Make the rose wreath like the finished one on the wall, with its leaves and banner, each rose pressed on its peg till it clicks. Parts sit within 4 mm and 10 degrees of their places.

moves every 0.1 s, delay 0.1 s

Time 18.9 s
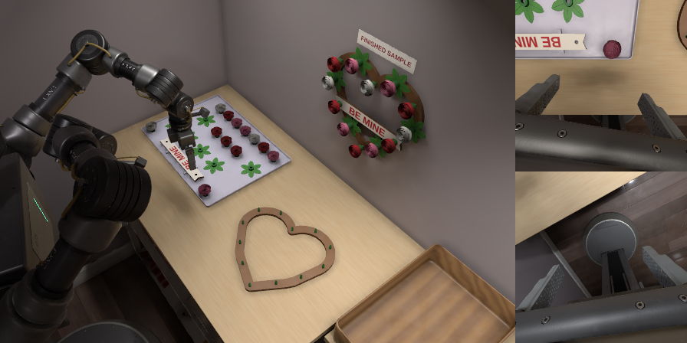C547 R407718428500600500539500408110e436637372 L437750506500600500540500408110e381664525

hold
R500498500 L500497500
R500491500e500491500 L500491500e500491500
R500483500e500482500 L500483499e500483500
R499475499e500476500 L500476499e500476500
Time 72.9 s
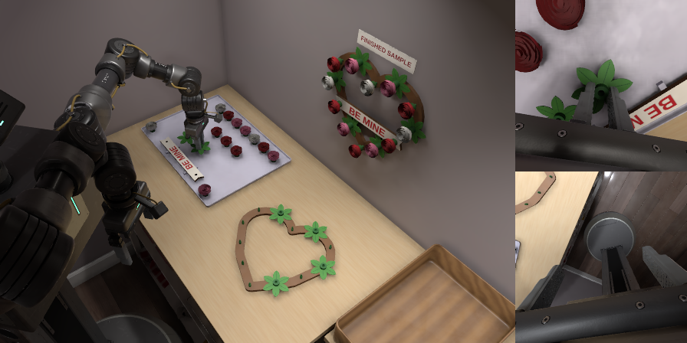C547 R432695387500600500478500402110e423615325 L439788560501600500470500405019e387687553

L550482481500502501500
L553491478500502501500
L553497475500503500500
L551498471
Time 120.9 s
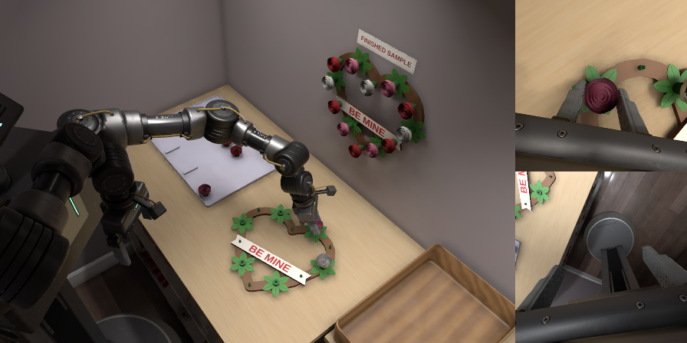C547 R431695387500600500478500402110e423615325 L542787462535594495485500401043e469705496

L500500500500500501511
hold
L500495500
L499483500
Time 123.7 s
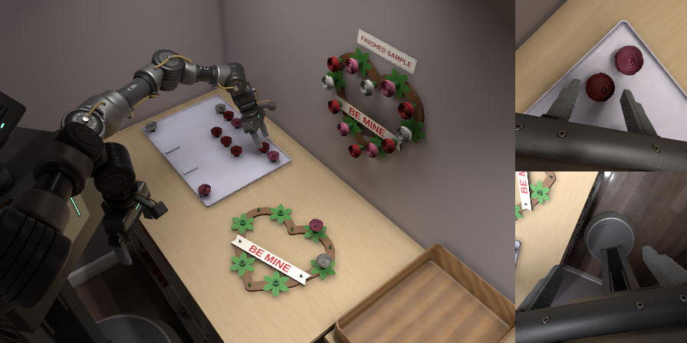C547 R432695387500600500478500402110e423615324 L499783559532594489467500405057e424693544

hold
hold
hold
L502509499
L504519498e512506495
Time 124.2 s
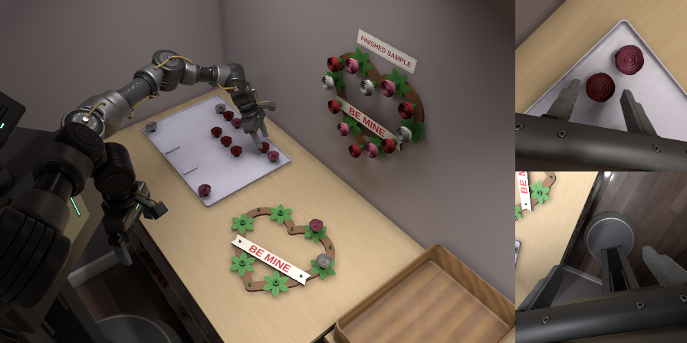C547 R432695387500600500478500402110e423615324 L499783559532594489467500406057e424693544

L504521498e511508494
L502516499500500500481
L499510500
L500504500
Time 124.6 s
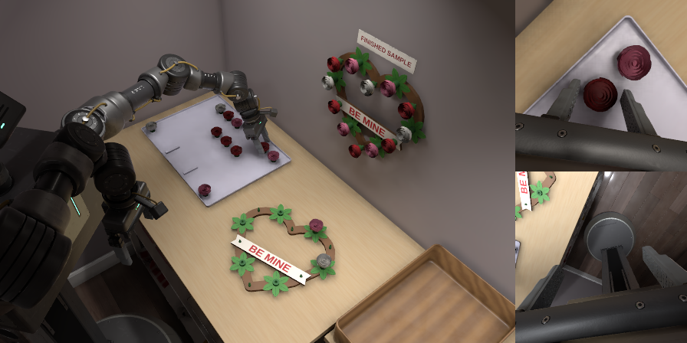C547 R432695387500600500478500402110e423615324 L501791558532594488467500406052e427696542

hold
hold
hold
hold
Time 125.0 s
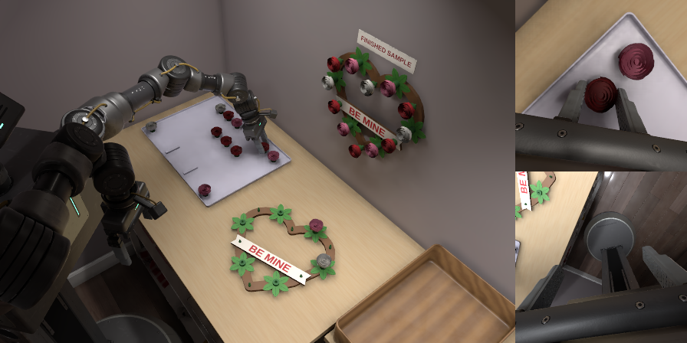C547 R432695387500600500478500402110e423615324 L501791558532594488467500406040e428696542

hold
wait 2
L500485500500500500497
L501470498
L503459486
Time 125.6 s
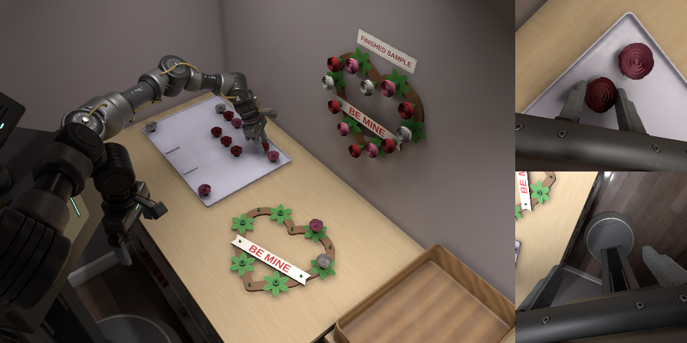C547 R432695387500600500478500402110e423615324 L501790558532594488467500406039e427696542

L505459470500501500500
L508469455
L511482446500501500500
L512494443500502500497
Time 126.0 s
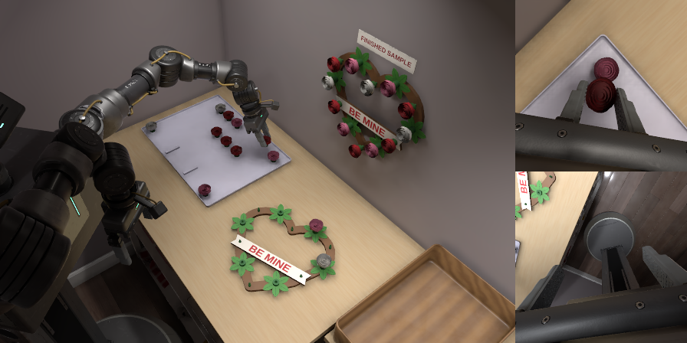C547 R432695387500600500478500402110e423615325 L503775548532594488467500406037e423689545

L512498442
L511500441
L511499440500501500500e522503489
L512500441500502500500
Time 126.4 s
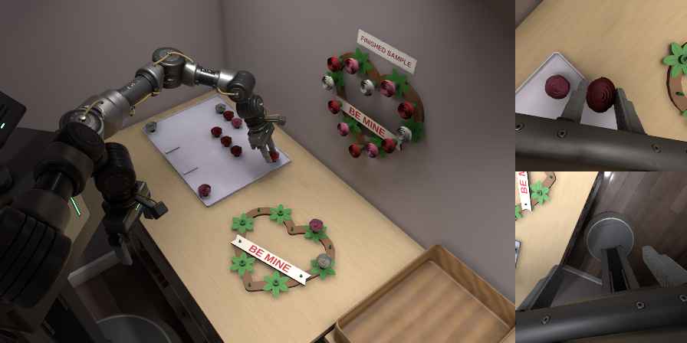C547 R432695387500600500478500402110e423615325 L507773524532594488465500406036e427690543

L512499441499502500497
L512500440499502501500
L512500441
L512500442500501500500
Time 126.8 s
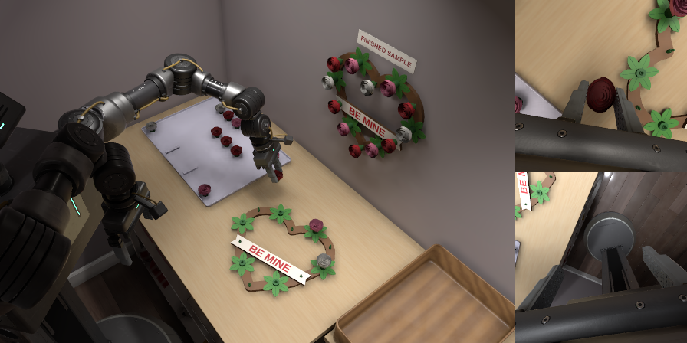C547 R432695387500600500478500402110e423615325 L512773500532594487463500407035e438692537

L511500441
L511499441500502500500e533504469
L511500440e534504465
L512500441500502500500e533505462
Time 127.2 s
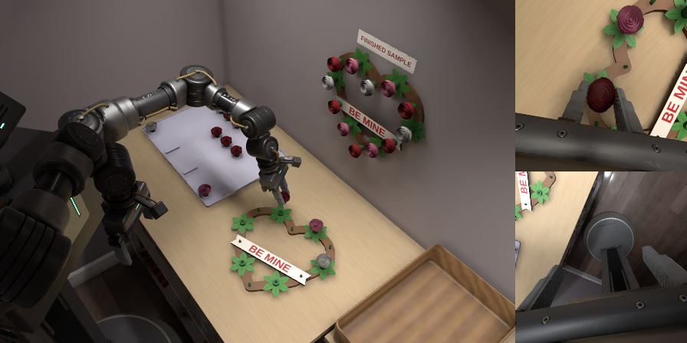C547 R432695387500600500478500402110e423615325 L516773476531594487461500408035e450695525

L512500441e532505459
L512499442500501500500e529502459
L511500441500501500500
L511500441500502500500
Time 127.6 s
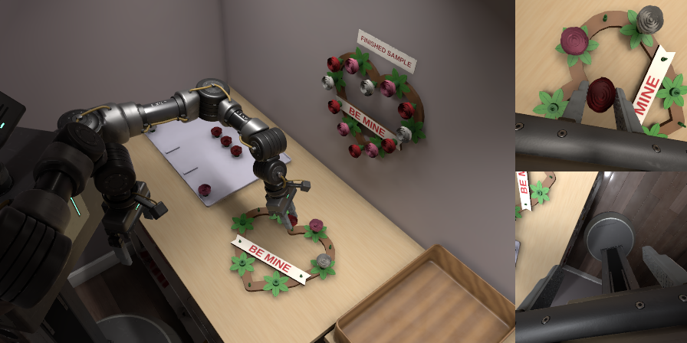C547 R432695387500600500478500402110e423615325 L521773453531594486460500409035e463697509

L511501442
L511503445
L509506454500501499500
L506510468
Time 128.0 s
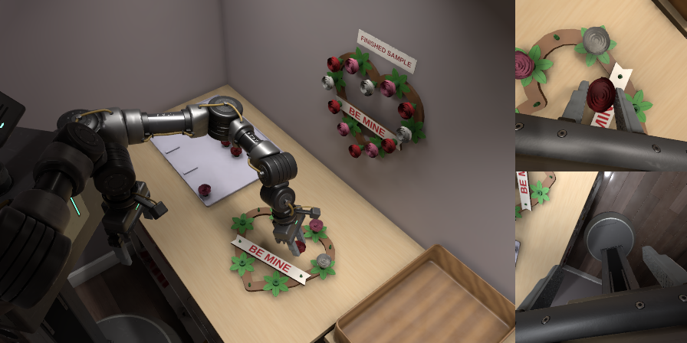C547 R432695387500600500478500402110e423615325 L526774429530594486458500409035e473699489

L503511481
L501508491
hold
hold
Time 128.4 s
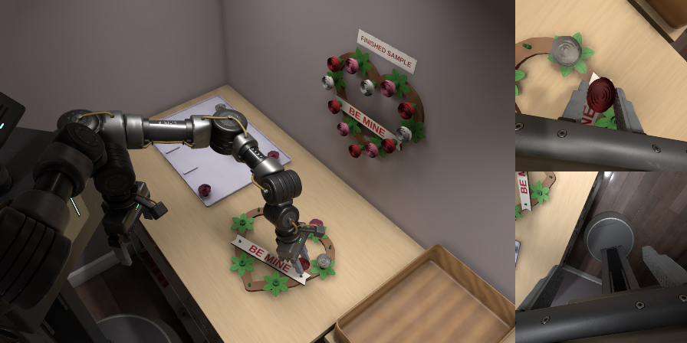C547 R432695387500600500478500402110e423615325 L527778419531594485457500410035e475702480

L500499501
hold
hold
L500505500
L500511500
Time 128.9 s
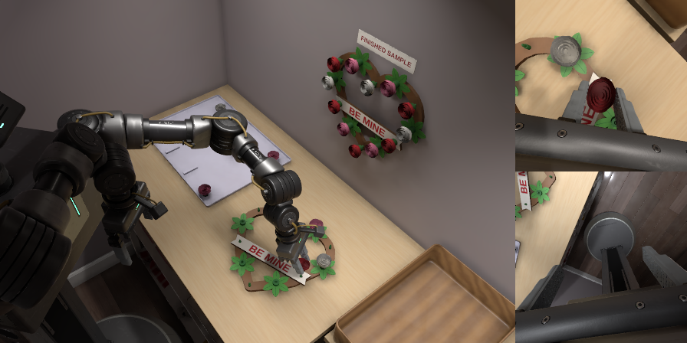C547 R432695387500600500478500402110e423615324 L528778419531594485457500410035e475702481

L499515500
L500515500
L500514500
L500512500500500500495
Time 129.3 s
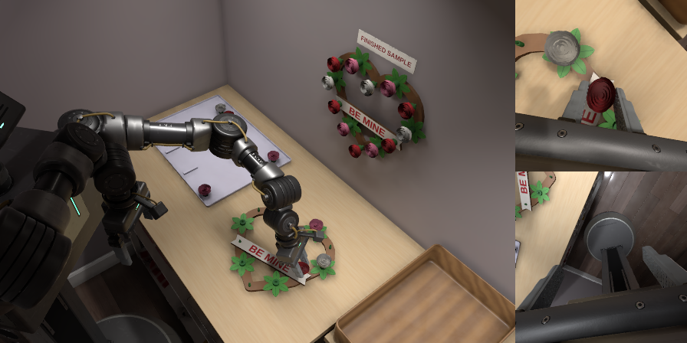C547 R432695387500600500478500402110e423615324 L528784420531594485457500410035e474705480

L499510500
L499508500e500501499
L499509500
L500508500500500500505
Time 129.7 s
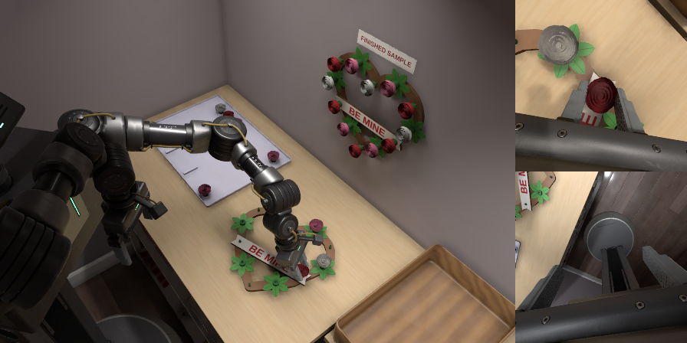C547 R432695387500600500478500402110e423615324 L527787419531594485457500410037e474707479

L500506500500500500505
L500505500500500501505
L500505500500500501505
hold
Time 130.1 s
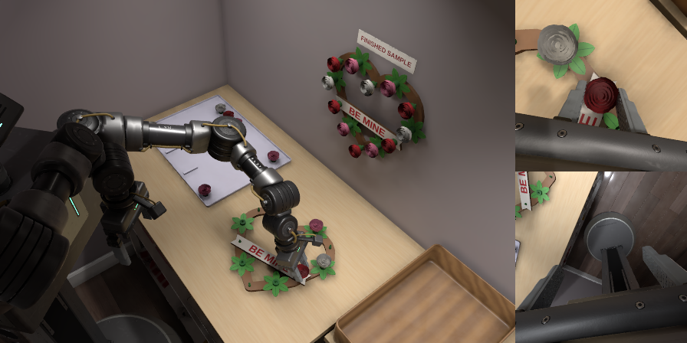C547 R431695387500600500478500402110e423615324 L527788419532594486457501410041e474707479

L500505500500500501505
hold
hold
L500505500500500501505
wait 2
L500502500
L500500500500500501511
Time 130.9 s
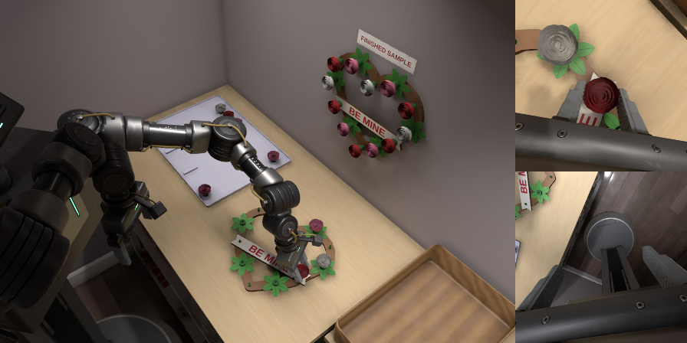C547 R431695387500600500478500402110e423615324 L527788419532594486457501410043e474707479

L500499500
L500496499
L499484500
L498473504
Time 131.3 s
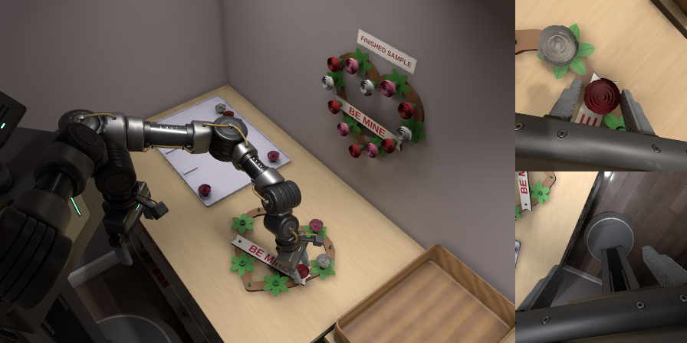C547 R432695387500600500478500402110e423615324 L528787419531594486457500410054e474706479

L493472520499499500500
L488478539499497499503
L484488552499496499500
L482495555499497499500e479494551
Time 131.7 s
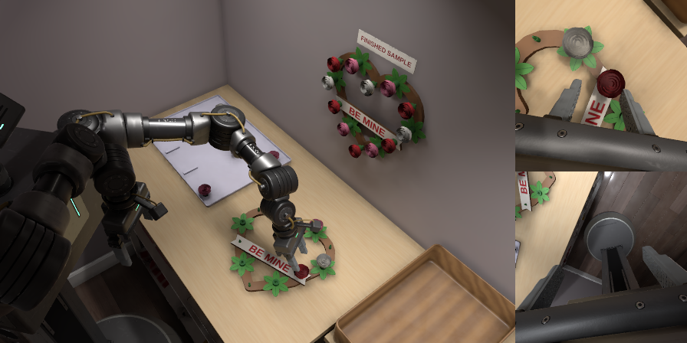C547 R432695387500600500478500402110e423615324 L525777427532594486459500409054e472702489

L482499555500497499500
L482500554500497499500
L482500554499496499500
L482500554499496498500
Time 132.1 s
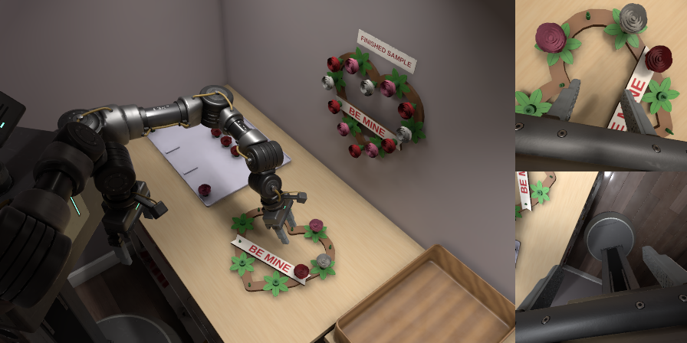C547 R432695387500600500478500402110e423615324 L518776449534593487463500407057e463700509

L482500556500496498500
L483499555500497499500
L482500554499497499500
L482500553499497499500
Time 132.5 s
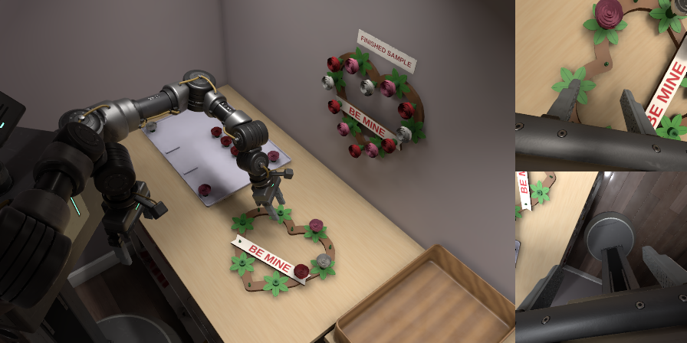C547 R432695387500600500478500402110e423615324 L511776472537592488468500405057e448698527

L482500555500496499500
L483499555500496498500
L482500554500497498500
L482500554500497499500
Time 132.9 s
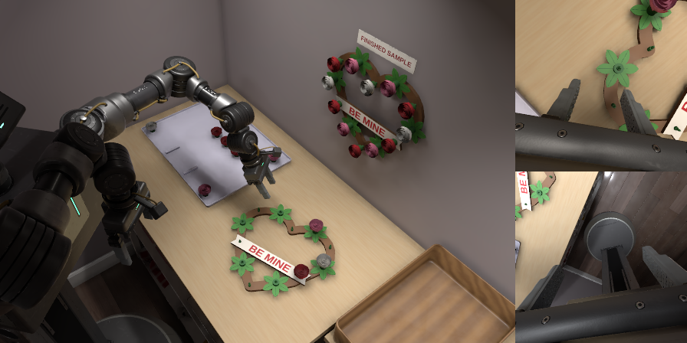C547 R432695387500600500478500402110e423615324 L504776494539591489473500404057e432694540

L482500555499496499500
L482499555499496498500
L482500554500497498500
L482500555500497498500
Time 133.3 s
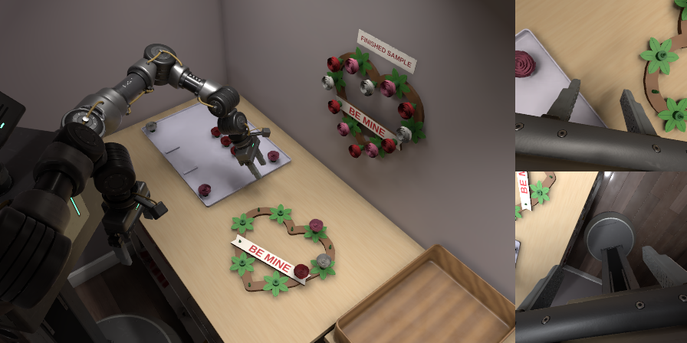C547 R432695387500600500478500402110e423615324 L497776516542590490478500402057e416688548

L483500554500496499500
L482499554500496499500
L482499553500497498500e478491505
L482499554500497498500e481493504
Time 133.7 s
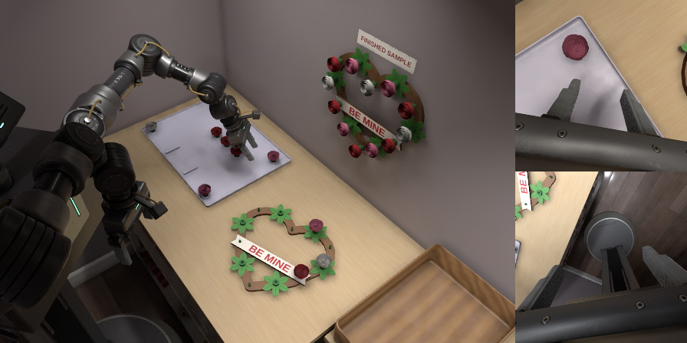C547 R432695387500600500478500402110e423615324 L490776539544589492483500402057e406682551

L482500555500496498500e485495503
L483499555500496498500e490495501
L483500554500496499500e492498502
L482500554500496499500
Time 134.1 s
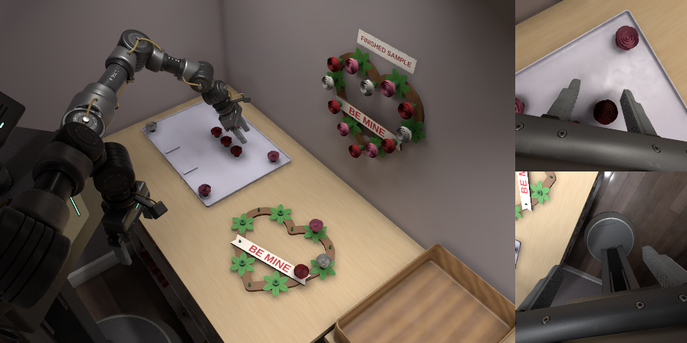C547 R432695387500600500478500402110e423615324 L483776561547588494487500401057e399680552

L483501554500496498500
L482504553500497498500
L484508548500497499500
L487512541500497499500
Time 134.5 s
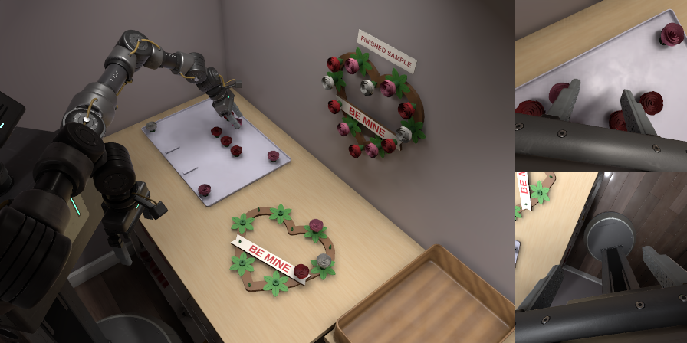C547 R432695387500600500478500402110e423615324 L476776583549587496492499400057e399681552

L492515526
L495515514
L498509504
hold
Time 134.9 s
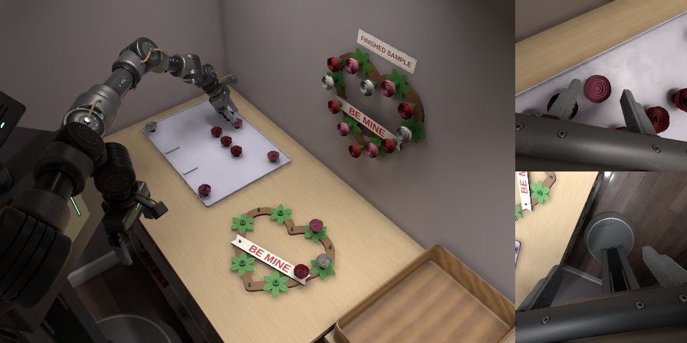C547 R432695387500600500478500402110e423615324 L472782595549587496494499400057e404686551

hold
hold
hold
L505510501
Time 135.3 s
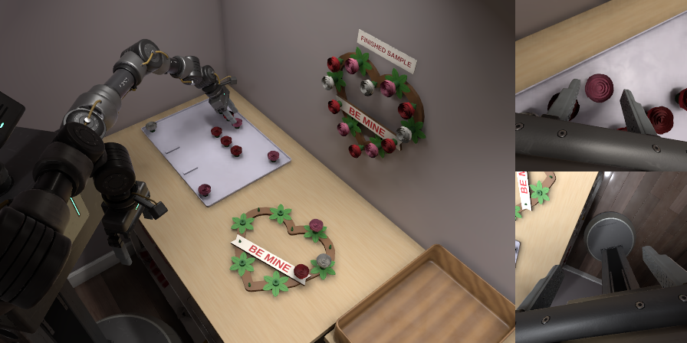C547 R432695387500600500478500402110e423615324 L471783596550587497495499400057e405686551

L509519500
L508521499
L503517499501500500481
L500510500
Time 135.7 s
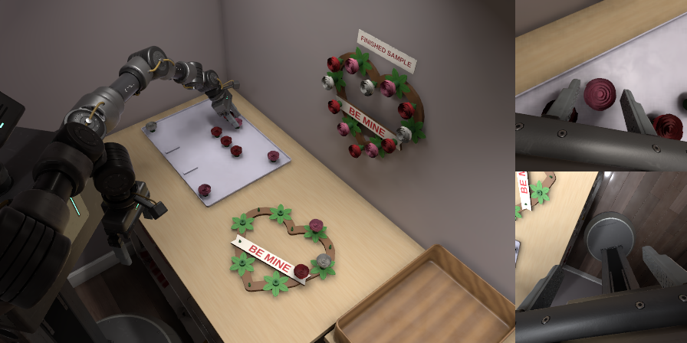C547 R432695387500600500478500402110e423615324 L474789596549587497495499400057e410692549

L499504500
hold
hold
hold
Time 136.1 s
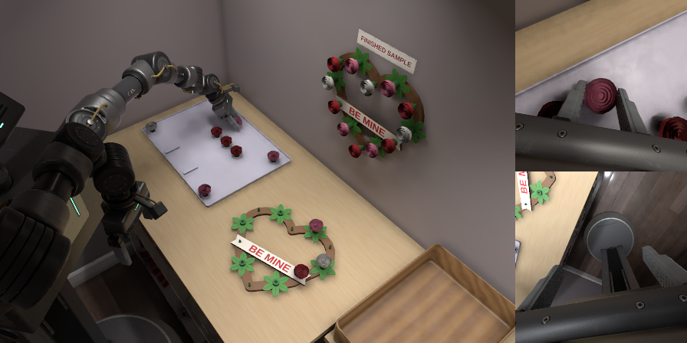C547 R432695387500600500478500402110e423615324 L474791596550587498495500400041e412694549

hold
hold
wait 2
L500486500500499500497
L501472499
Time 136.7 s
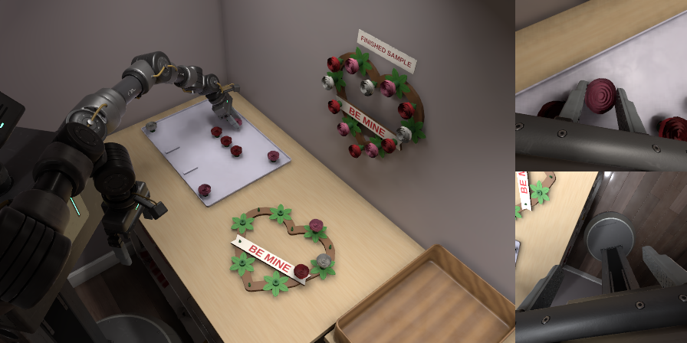C547 R432695387500600500478500402110e423615324 L474791596550587498495500400039e412694549

L504461488
L508459474
L513467460
L517481452
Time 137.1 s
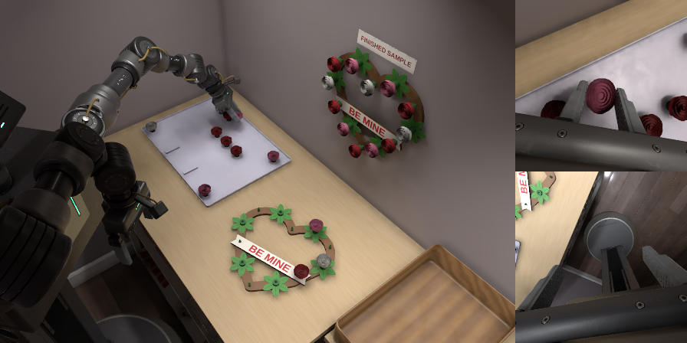C547 R432695387500600500478500402110e423615325 L476778591550587498496500400038e402684552

L520493447499500500497
L520498447
L520499446
L519499446500499500500
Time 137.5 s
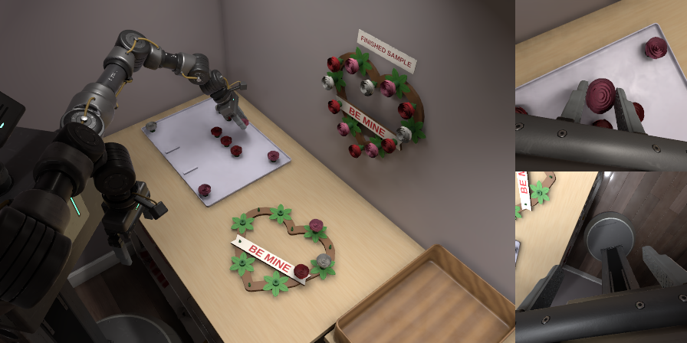C547 R432695387500600500478500402110e423615325 L483773571550587498496500400036e397680553

L520500445
L520500445500500500497
L520500445
L519500446
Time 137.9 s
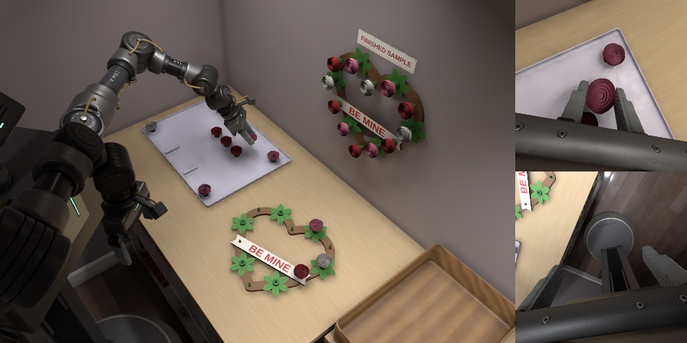C547 R432695387500600500478500402110e423615325 L491773549550587499497500400035e402682552

L519500446499499500500
L519500446
L520500446
L520500446
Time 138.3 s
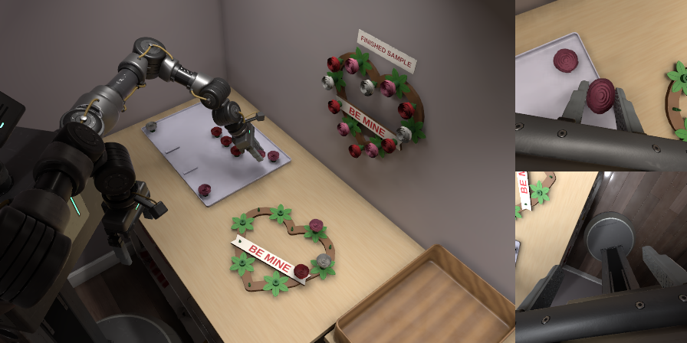C547 R432695387500600500478500402110e423615325 L498773527550587498498500400035e412686549

L520500445
L519500446500499500500e542508480
L519500446e544507476
L520500447e543508474
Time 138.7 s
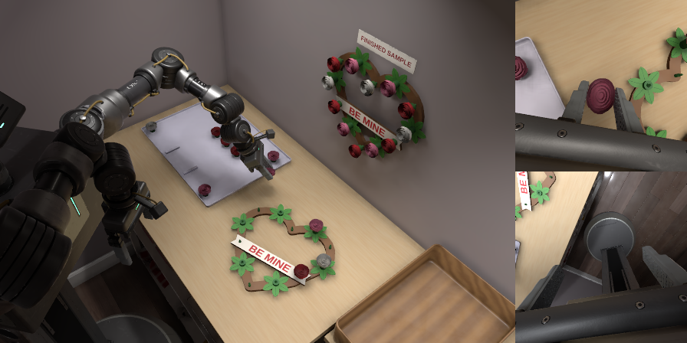C547 R432695387500600500478500402110e423615325 L506773505550587499498499400035e427691543

L517505452e539511472
L514507460e532510475
L509510472e522509481
L505511484e513508487
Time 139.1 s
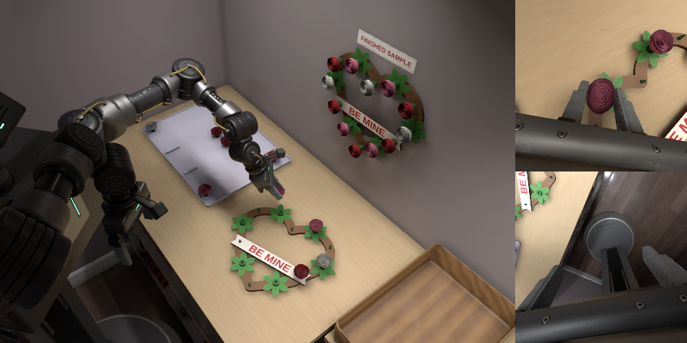C547 R432695387500600500478500402110e423615325 L513775485550587499499500400035e443694533

L502507493500499500500e507506492
L500502498
L500500499500500500500
hold
